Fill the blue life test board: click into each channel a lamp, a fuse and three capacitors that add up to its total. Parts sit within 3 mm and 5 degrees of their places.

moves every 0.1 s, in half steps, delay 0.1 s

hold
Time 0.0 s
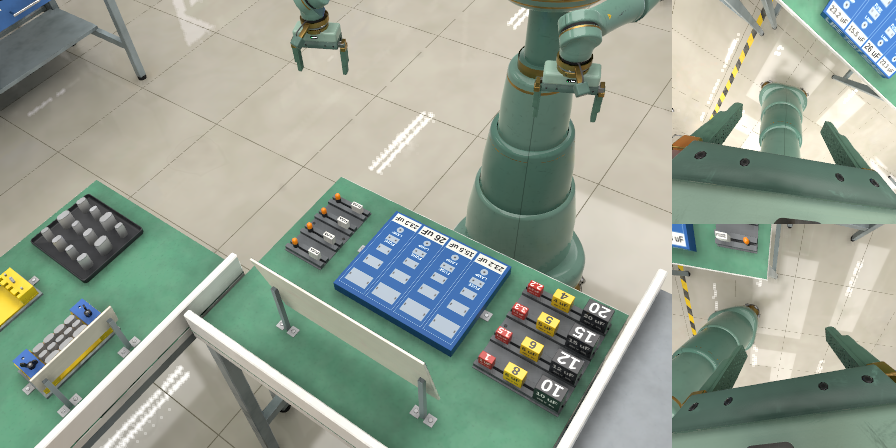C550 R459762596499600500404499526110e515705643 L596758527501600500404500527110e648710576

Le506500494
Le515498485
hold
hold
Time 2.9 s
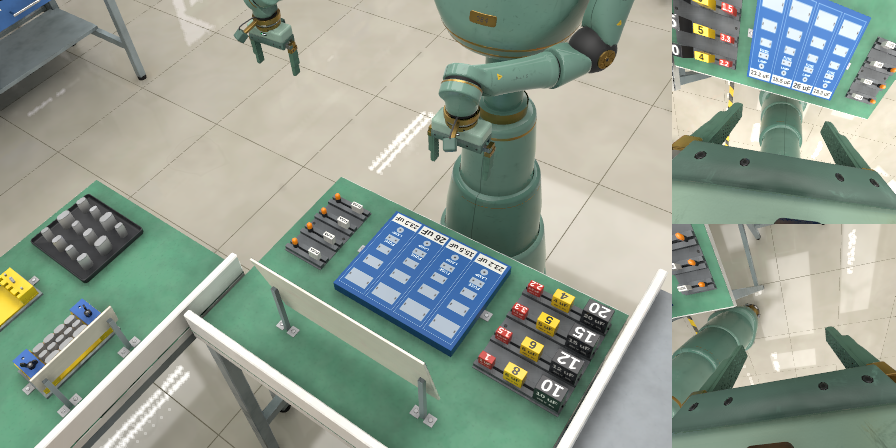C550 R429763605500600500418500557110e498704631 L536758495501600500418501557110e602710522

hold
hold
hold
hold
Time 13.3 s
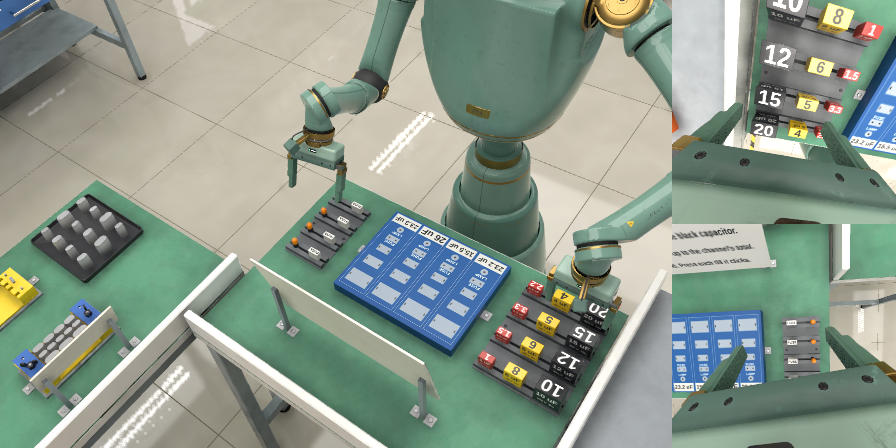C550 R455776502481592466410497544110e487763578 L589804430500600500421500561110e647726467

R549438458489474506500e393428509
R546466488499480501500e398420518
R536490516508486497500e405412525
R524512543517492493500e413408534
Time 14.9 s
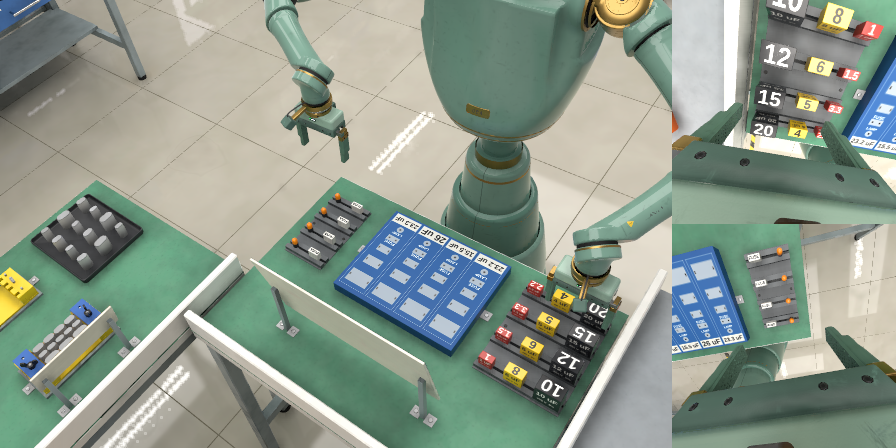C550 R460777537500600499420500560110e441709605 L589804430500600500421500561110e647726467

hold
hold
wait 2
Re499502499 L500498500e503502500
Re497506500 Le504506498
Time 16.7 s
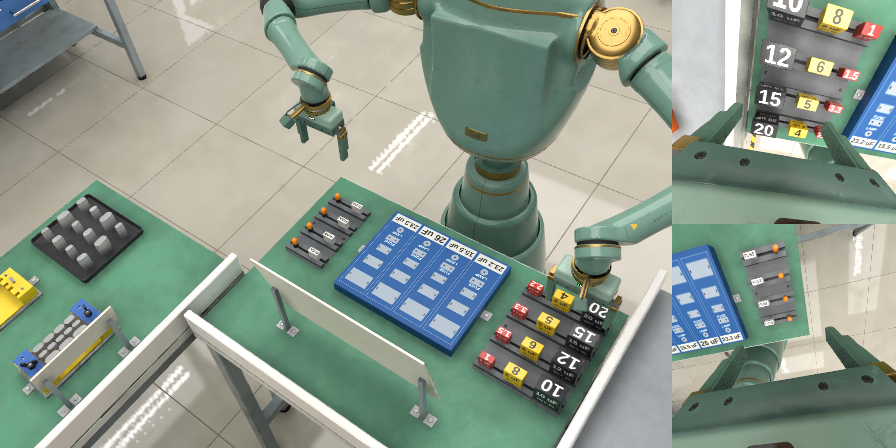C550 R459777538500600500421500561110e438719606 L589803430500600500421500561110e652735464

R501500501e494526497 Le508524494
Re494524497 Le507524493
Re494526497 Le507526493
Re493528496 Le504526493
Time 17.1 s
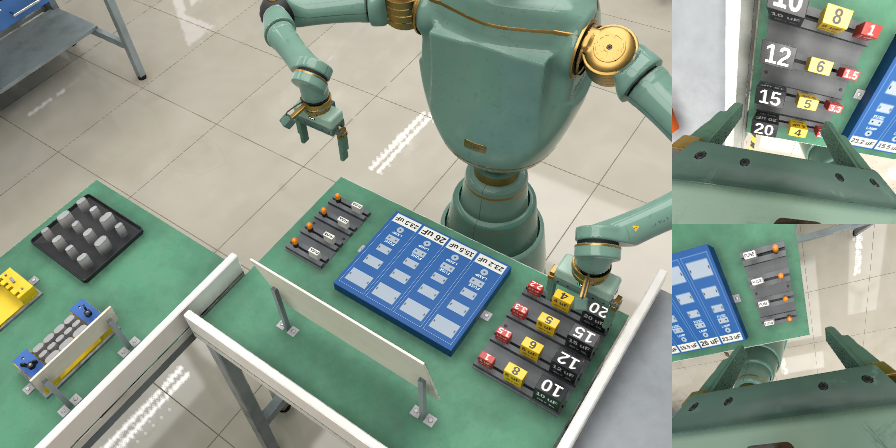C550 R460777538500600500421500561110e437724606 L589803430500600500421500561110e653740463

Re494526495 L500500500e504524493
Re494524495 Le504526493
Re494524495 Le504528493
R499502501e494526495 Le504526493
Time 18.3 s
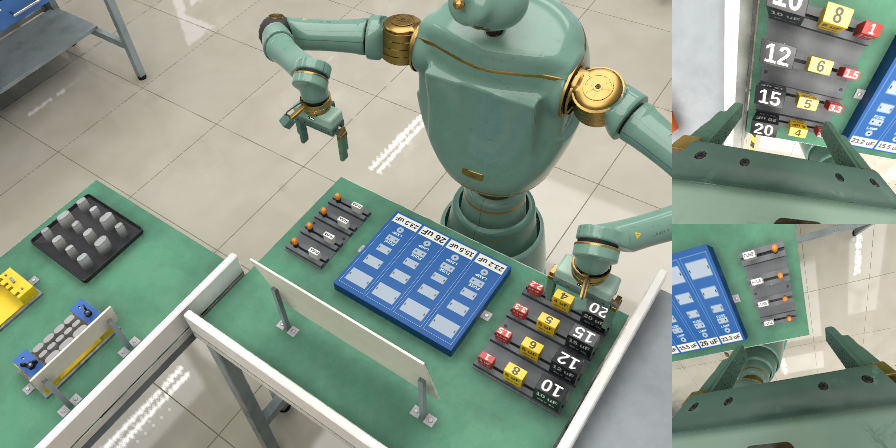C550 R459777538500600500421500561110e434737603 L589804430500600500421500561110e655753459

hold
R501500501
hold
hold
E507497
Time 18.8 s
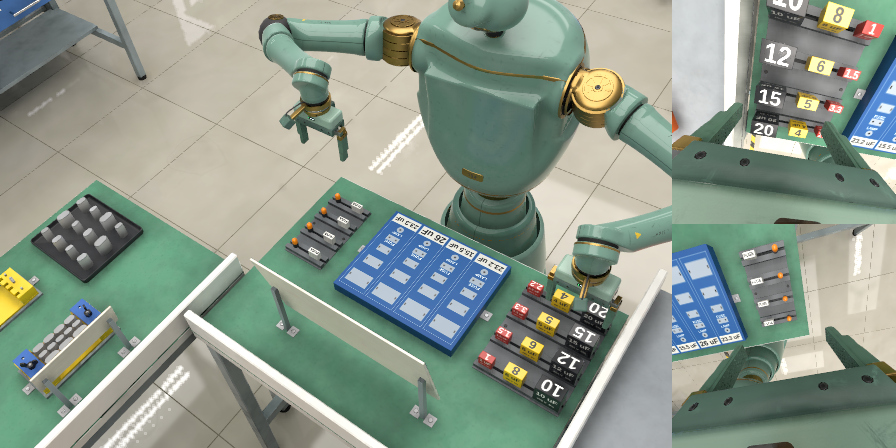C550 R460777538500600500421500561110e434737603 L589804430500600500421500561110e655753459

E528488
E555476
E574468
E572469
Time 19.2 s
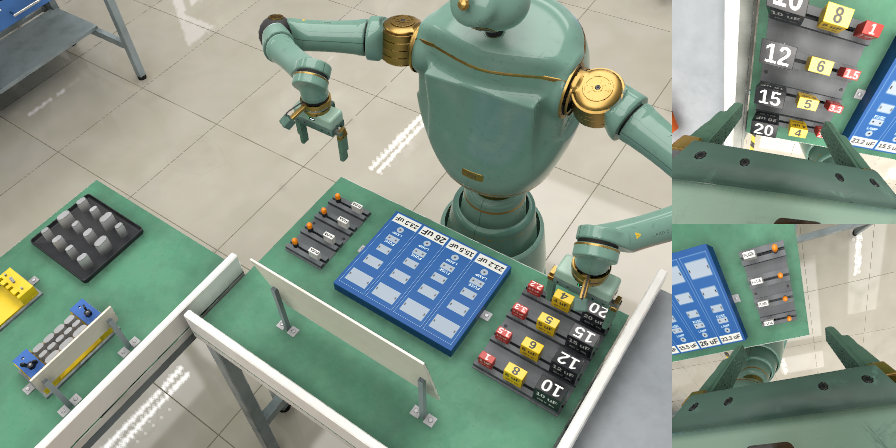C550 R460777538500600500421500561110e434737603 L589804430500600500421500561110e655753459

E550479
hold
hold
hold
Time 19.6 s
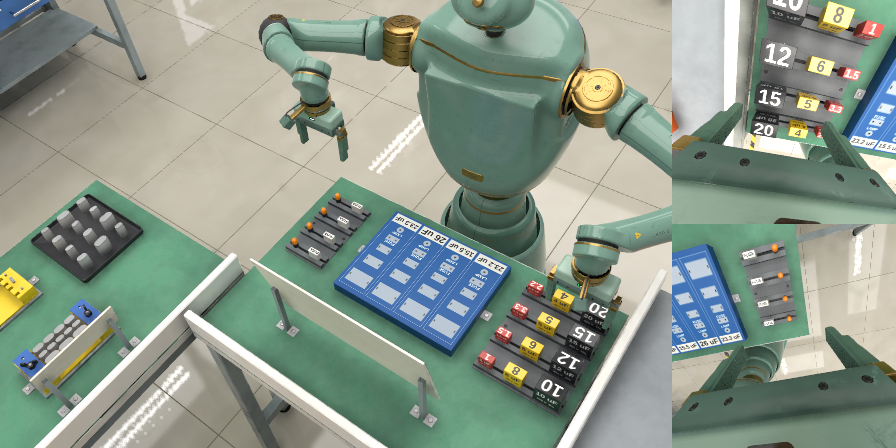C550 R460777538500600500421500561110e434737603 L589804430500600500421500561110e655753459

hold
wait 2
R502516504 L499502494
R501538506 L497508486
R503572510 L491518475
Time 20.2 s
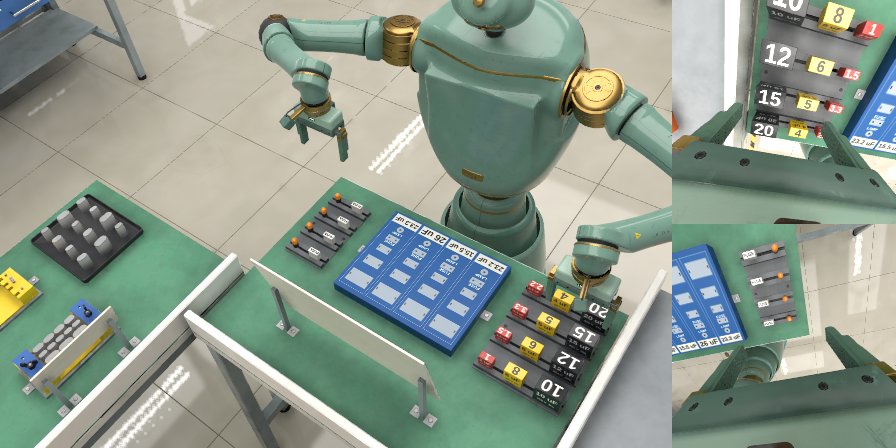C550 R460778538500600500421500561110e434738603 L589804430500600500421500561110e655753459

R503600514499502498460 L487528462500500500463
R504618516499502498460 L485536449
R505622518499500498460 L483540441
R507620517499500498460 L484538445499500498500
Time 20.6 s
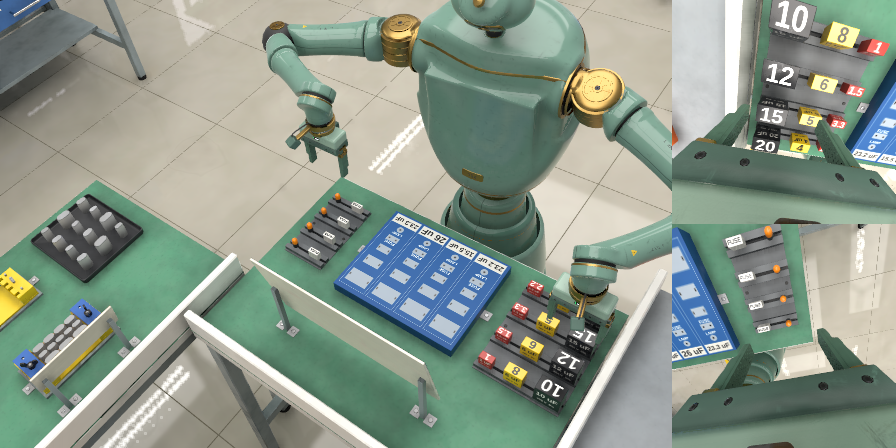C550 R460798540501600500421500562074e435746607 L586810422500600501421500561077e650757456

R506610515500500500466 L487532455
R505584513 L490524469500500500500
R502552508497500499500 L495514482500500500500
R500526504 L498506492
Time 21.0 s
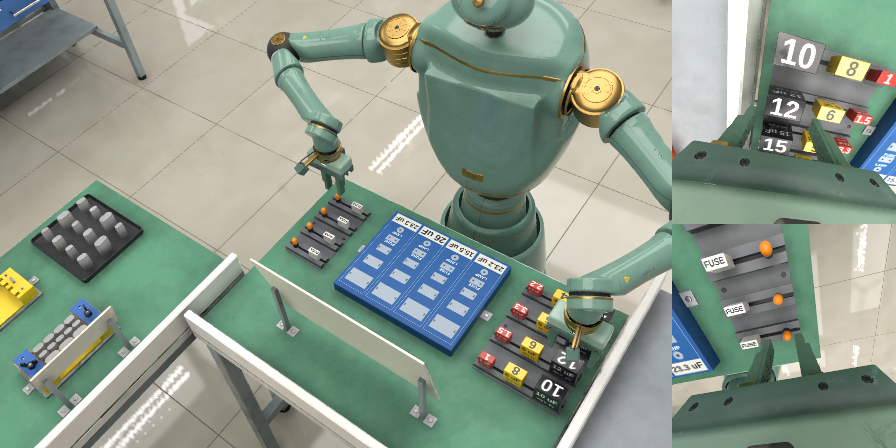C550 R461821544501600501421500562031e436754609 L584817412501600502421500561073e642761453

L501502497
hold
hold
hold
hold
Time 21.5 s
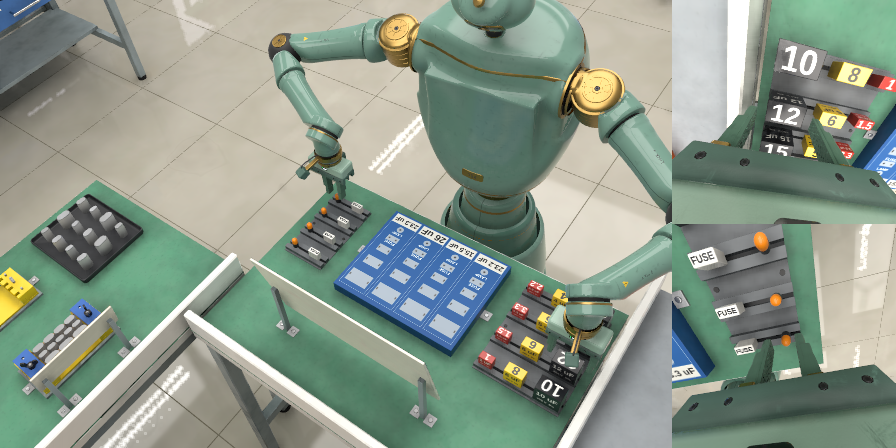C550 R461824544501600500421501562031e436755610 L583818411501600501421500561073e641762453

R499508503
R498520505502502499500
R498532505
R498536501500500500500
R500528500
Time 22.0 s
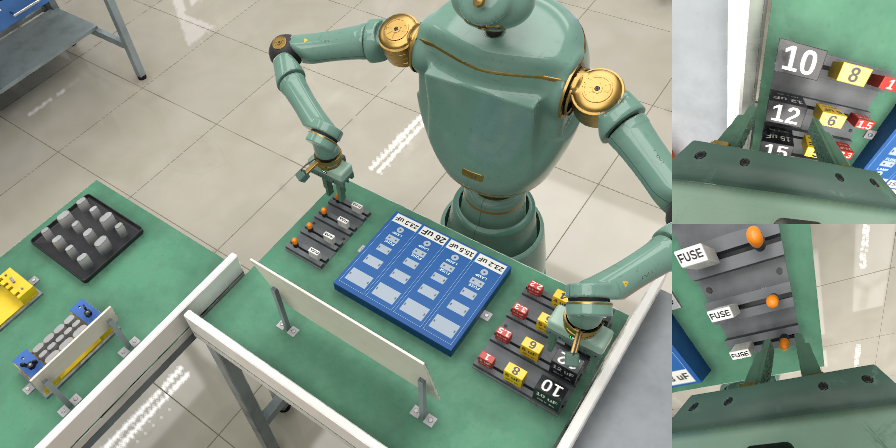C550 R461828545502600501422501562031e436756610 L583818411501600501421500561073e641762453

R503516501500500500469
R501508502
hold
hold
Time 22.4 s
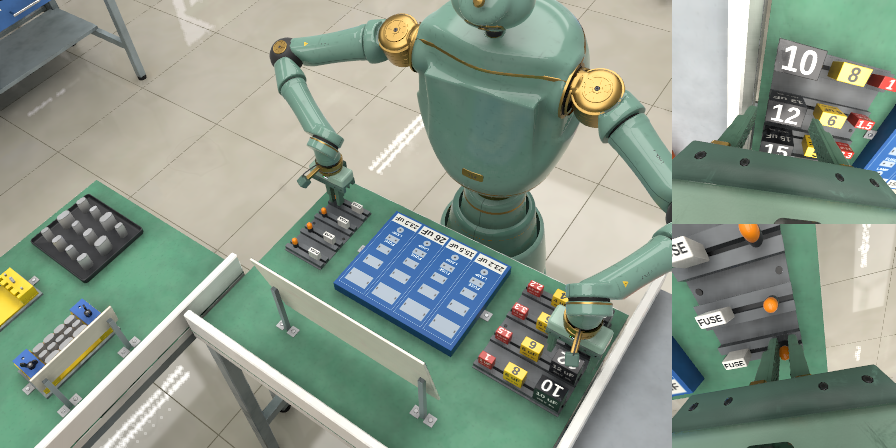C550 R461832545502600501422501562014e437758609 L583818411501600501421500561073e641762453

R500500500
R501484502
R504462498
R519440485
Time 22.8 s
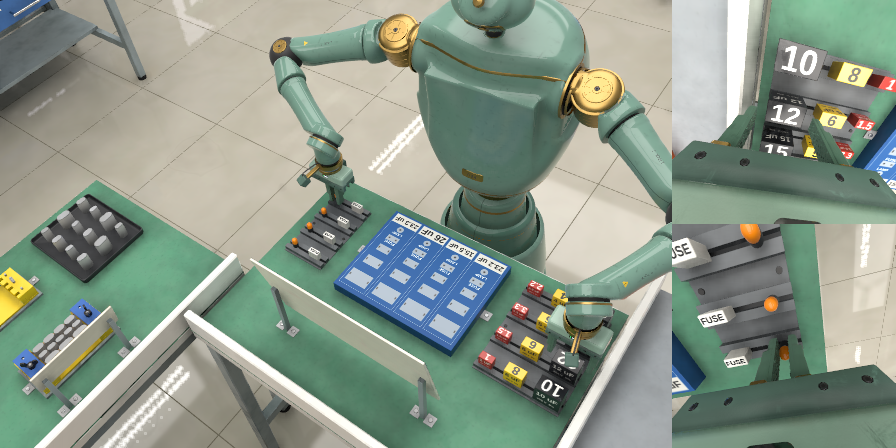C550 R461830545502600501422501562014e437758610 L583818411501600501421500561073e641762453

R541434467
R570452445
R591478427e491512376
R602494419
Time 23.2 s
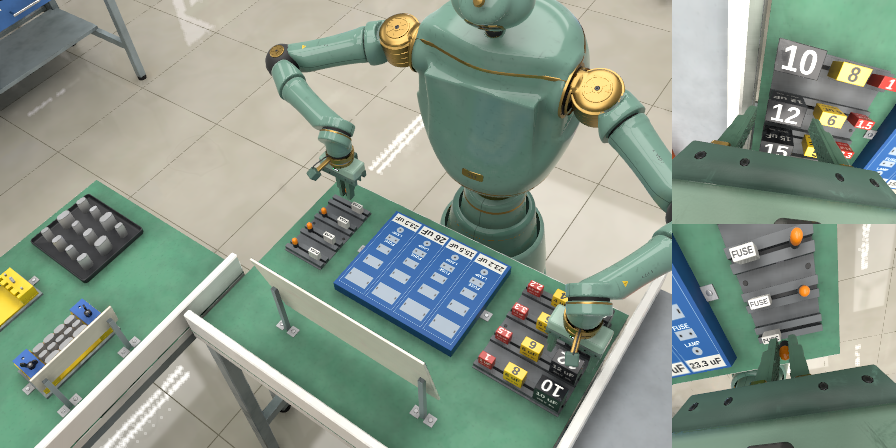C550 R472819536502600501422501563014e435756600 L583818411501600501421500561073e641762453

R604498418498500501500
R603502421
R597506426
R570512445
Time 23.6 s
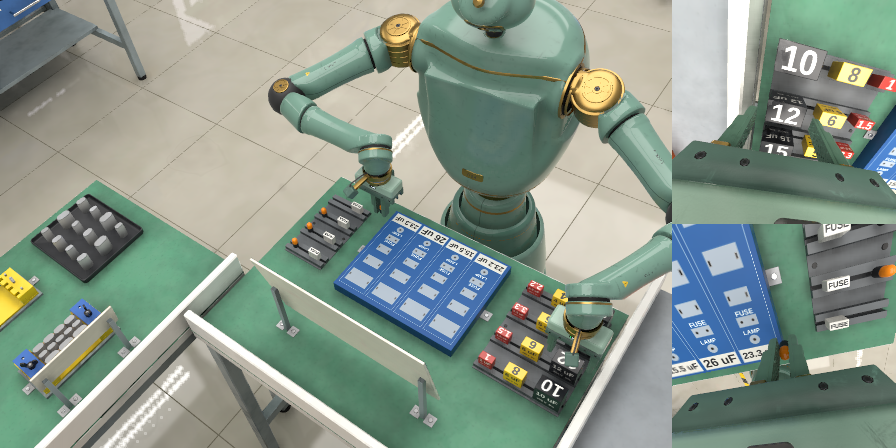C550 R493819519501600501422500562014e438759569 L583818411501600501421500561073e641762453

R543516466
R519512485
hold
hold
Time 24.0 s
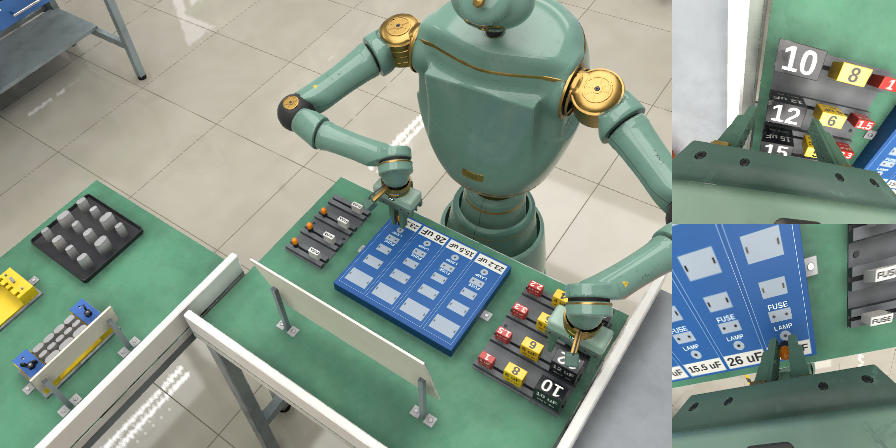C550 R501822512501600501422500562014e444761556 L583818411501600501421500561073e641762453

hold
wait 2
R498504501
R498508501
R498510501
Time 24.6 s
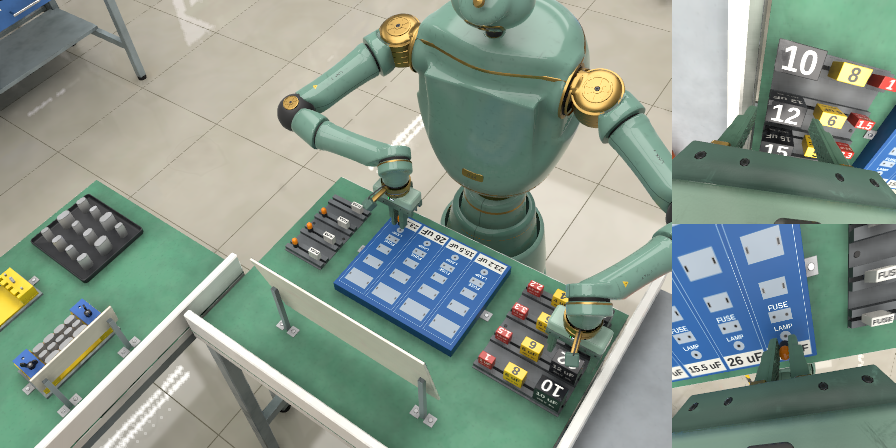C550 R501822512501600501422501562014e444762556 L583818411501600501421500561073e641762453

R498510501
R498510501
R498510501
R498510501
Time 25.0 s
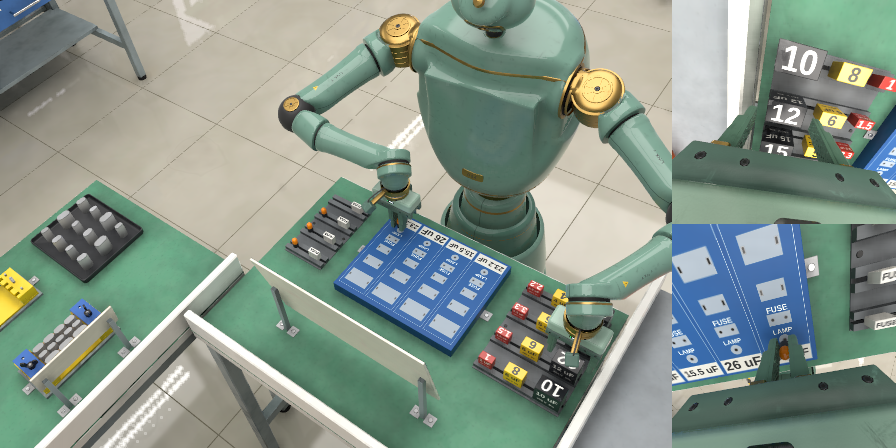C550 R500825512501600501422501563014e444763557 L583818411501600501421500561073e641762453

R501510502
R501510502
R500512500
R500512500
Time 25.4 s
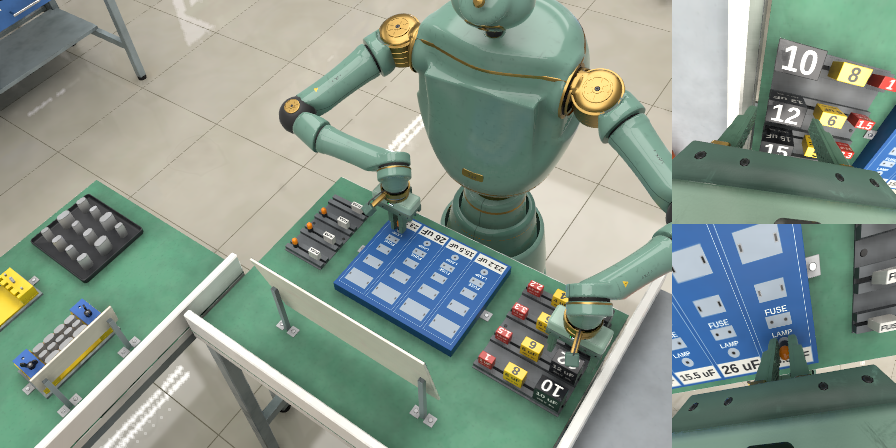C550 R500827512501600501422501562014e445765557 L583818411501600501421500561073e641762453

R500510500
R500512500e503516505
R500518500
R500522500
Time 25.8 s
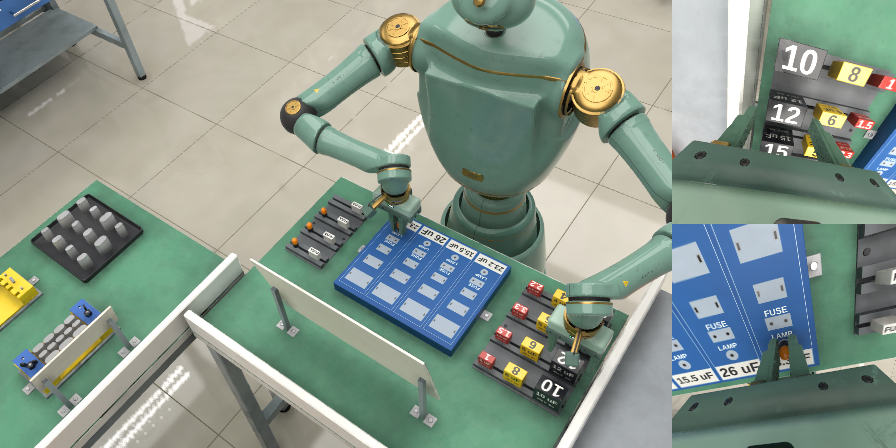C550 R500828512501600501422500562014e445766557 L584818411501600501421500561073e641762453

R500524500
hold
hold
R500514500
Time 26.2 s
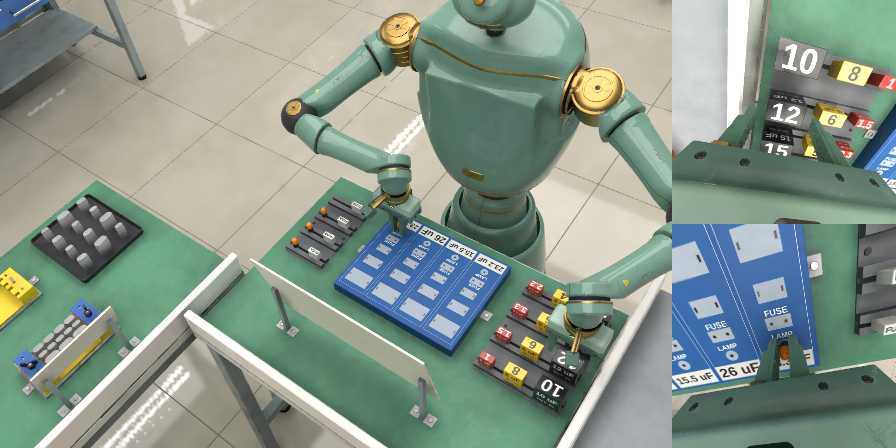C550 R500828512501600501422500562014e445767558 L584818411501600501421500561073e641762453

R500504500500500500512
R500502500
R500500500
hold
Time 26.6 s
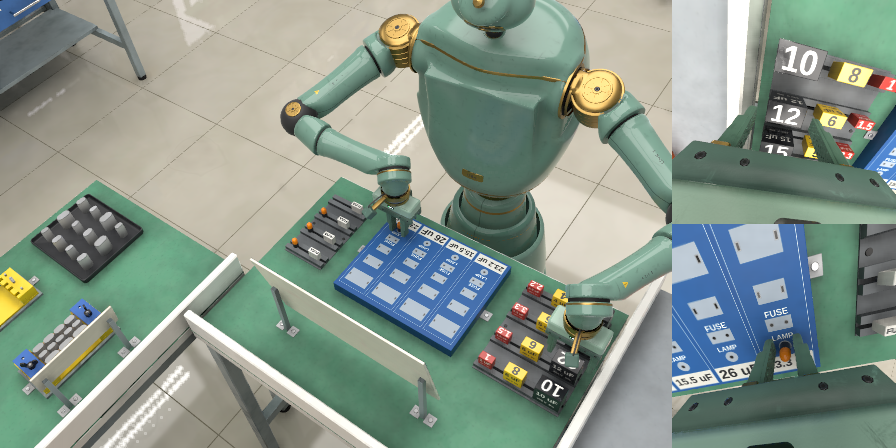C550 R500829512501600501422500562026e445767557 L583818411501600501421500561073e641762453

R501494502
R500482500
R498464501
R491442505
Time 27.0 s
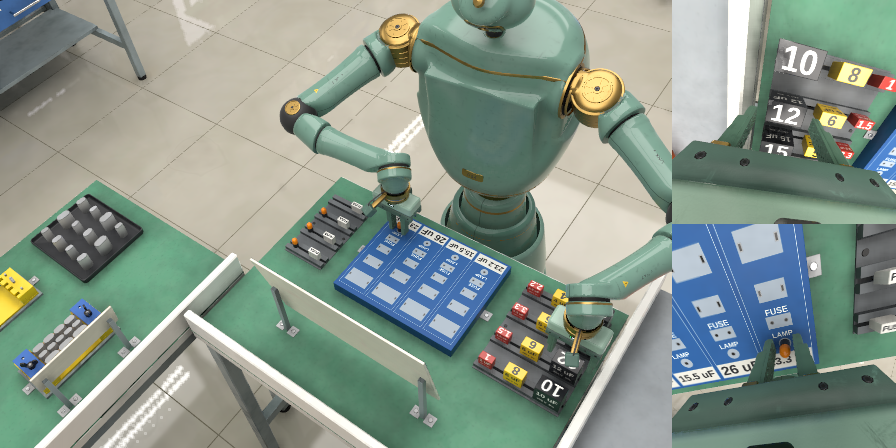C550 R500826512501600501422500562026e445766557 L583818411501600501421500561073e641762453

R481432508
R459454513
R434488521502500499515
R408514528
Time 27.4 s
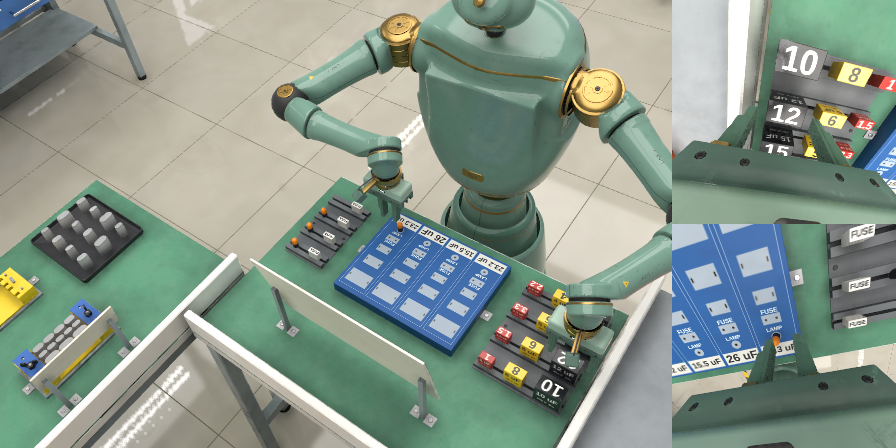C550 R494815514501600500422501562026e441757560 L584818411501600501421500561073e641762453

R392528532e475518599
R392536532
R400536530501498502500
R428530522
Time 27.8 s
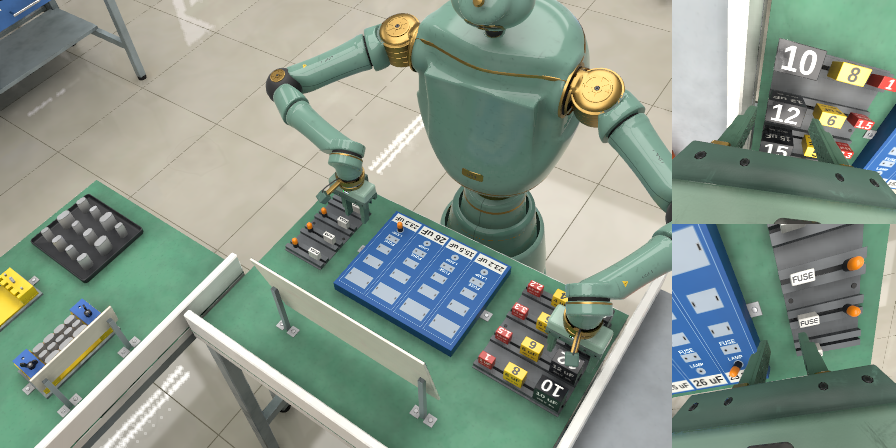C550 R472821520502600501422501562041e436760580 L583818411501600501421500561073e641762453

R457524513
R480514506
hold
hold
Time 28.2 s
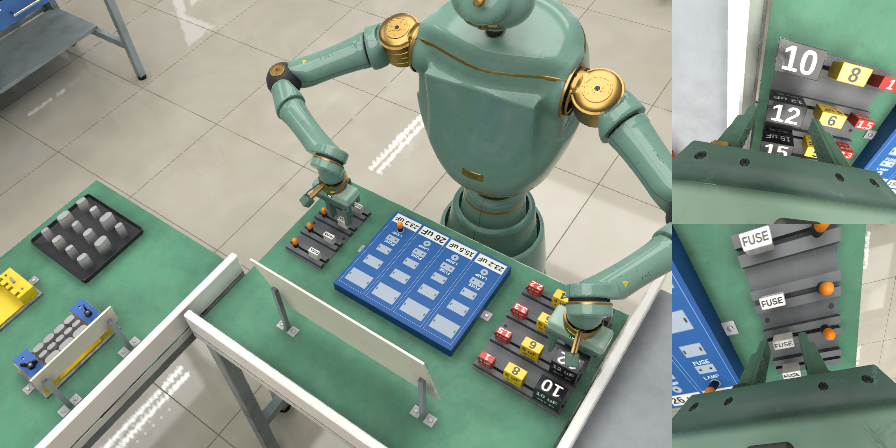C550 R464826523502600501421501562041e435761588 L583818411501600501421500561073e641762453

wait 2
R504506500
R507514501
R504524500
R502528499
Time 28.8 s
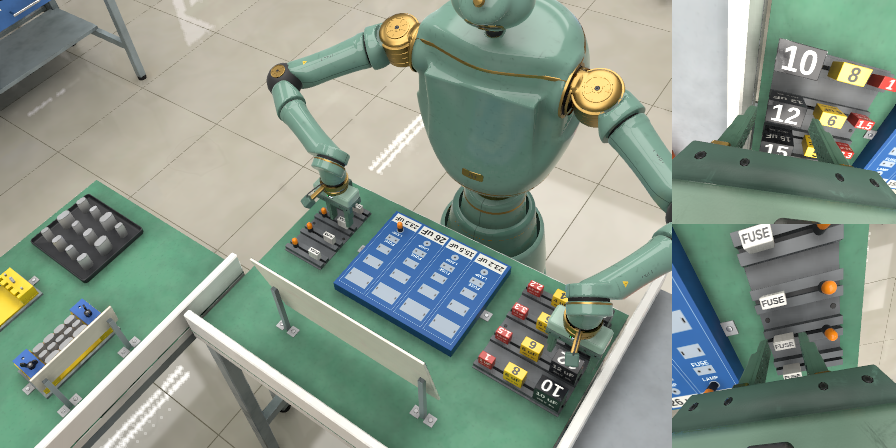C550 R464827523501600501421500562041e436762587 L583818411501600501421500561073e641762453

R501522502
R501512502498500501460
R500504500
hold
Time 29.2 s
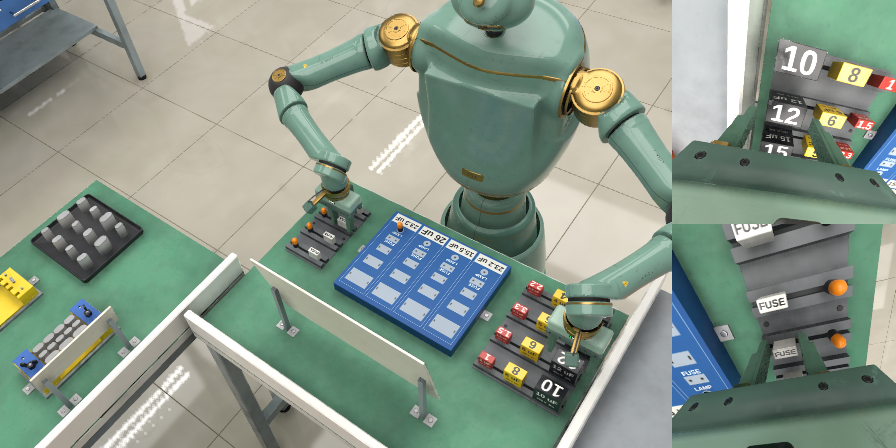C550 R465832523501600501421500562030e436764587 L583818411501600501421500561073e641762453

hold
R500498500
R501484502
R504466500
R519452490
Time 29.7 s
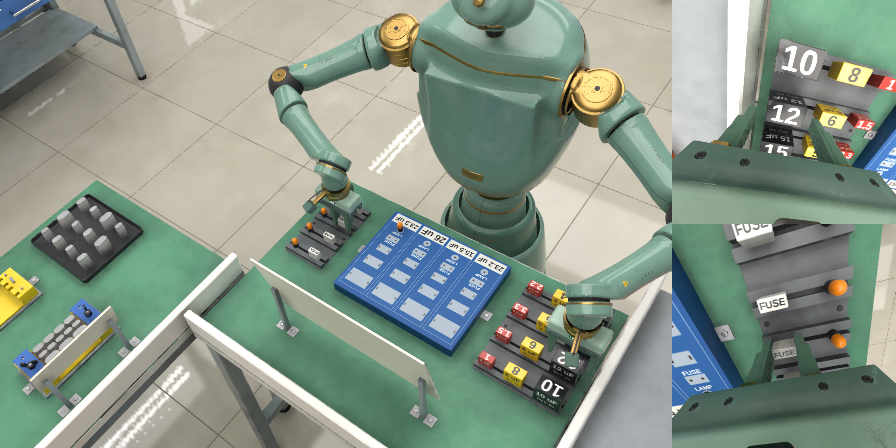C550 R464831523501600501421500562029e436764587 L583818411501600501421500561073e641762453

R540450477
R572464460
R596482447
R607496441
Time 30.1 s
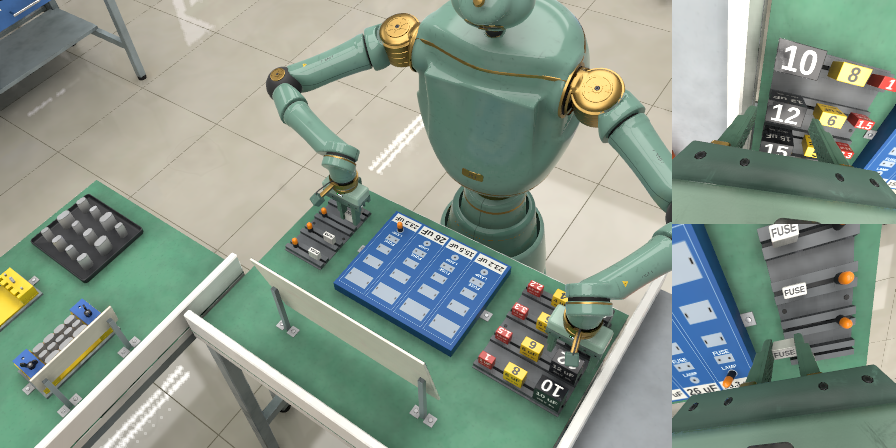C550 R473822518501600501421500562029e436760579 L583818411501600501421500561073e641762453

R598502446
R574506461499500498500
R545508478
R522506491
